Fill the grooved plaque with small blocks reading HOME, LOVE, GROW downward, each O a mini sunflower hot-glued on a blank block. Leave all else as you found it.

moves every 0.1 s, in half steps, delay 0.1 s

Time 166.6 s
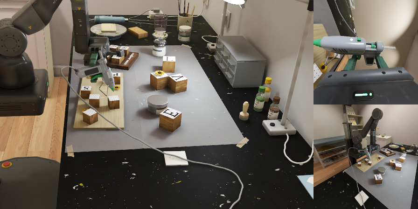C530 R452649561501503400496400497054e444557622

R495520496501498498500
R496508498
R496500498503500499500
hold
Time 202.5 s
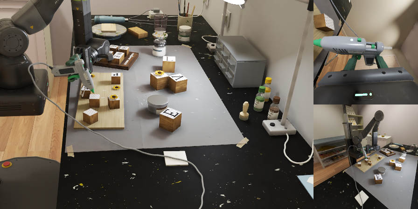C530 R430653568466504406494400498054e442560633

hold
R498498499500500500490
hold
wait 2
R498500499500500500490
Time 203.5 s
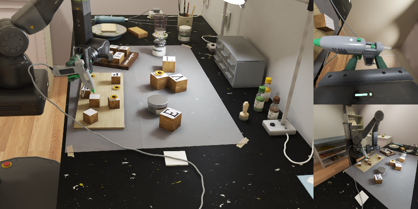C530 R430653568466504406494400498051e442560633

hold
hold
R501486494501500498506
R506474481
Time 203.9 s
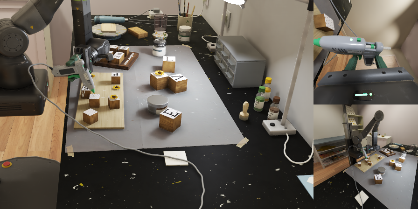C530 R430652568466504406494400498051e442560633

R520468454500500500500
R535470430
R544478415501498494506
R547490409504496486506
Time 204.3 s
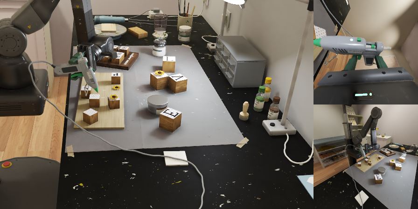C530 R436646557466505406494400497053e442554621

R547502409506494481500
R549512410508492477506
R549516408507492475500
R550518406507494475500
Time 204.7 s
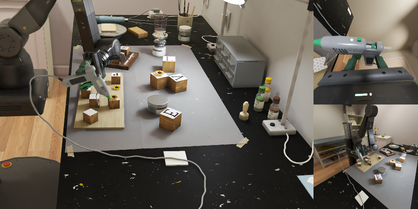C530 R446647537470514406479403492053e442551600

R552520407509494475500
R551518409510492474506
R549518408510492474500
R551518409509492475500
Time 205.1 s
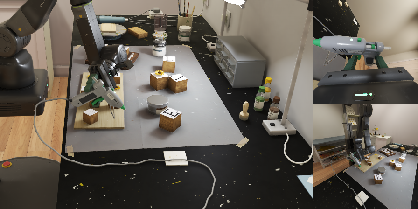C530 R458651517478525406462409485054e441552582

R554518408507494475500
R553516410508494473500
R551516409510492474500
R551516409509492475500
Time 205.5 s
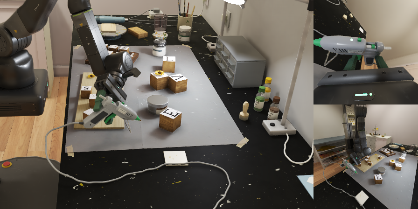C530 R469655496487534407447418478054e440554568

R553516410508494473500
R551520415507494475500
R537534436506494481500
R524552460504496486500
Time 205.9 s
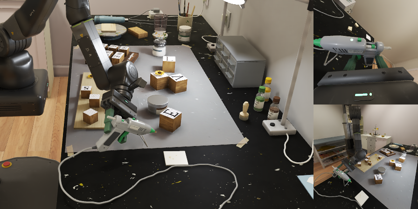C530 R480660477497541409434430471054e438559555

R512568483
R503578497
R499568502
R499550502
